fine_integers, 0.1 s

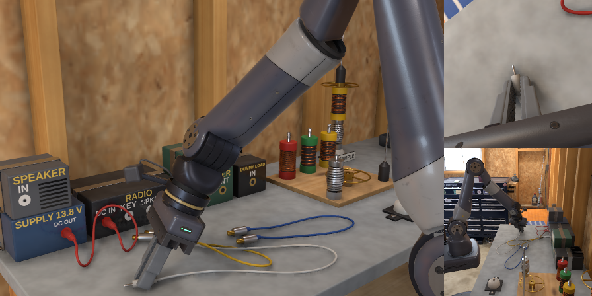R 482 67 875, 31 36 -88, 76 -65 0, 10. Camera 42 581 1256, 49 -83 -26, -86 -51 0
48209,6656,87531,-25958,-11998,-6588,1012

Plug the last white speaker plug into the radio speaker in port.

48222,6669,87931,-25965,-11995,-6585,50
